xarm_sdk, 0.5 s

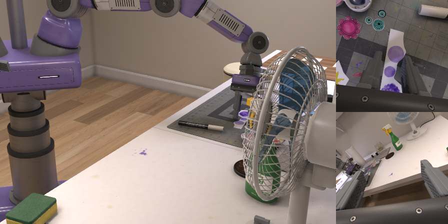R 404 -36 959, 52 85 -7, 78 -50 -37, 94. L 343 659 769, 35 -25 -90, -58 -82 -1, 34. Camera 1629 141 1361, -90 20 -39, 21 98 0
right.set_servo_cartesian([403.5, -36.4, 958.9, -100.6, -68.0, -21.5])
right.set_gripper_position(850)
left.set_servo_cartesian([343.2, 658.8, 768.9, -179.7, -25.6, -35.5])
left.set_gripper_position(309)

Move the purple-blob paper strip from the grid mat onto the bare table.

right.set_servo_cartesian([403.8, -35.8, 958.7, -100.7, -68.0, -21.3])
left.set_servo_cartesian([343.2, 658.8, 768.9, -179.8, -25.5, -35.5])
left.set_gripper_position(273)
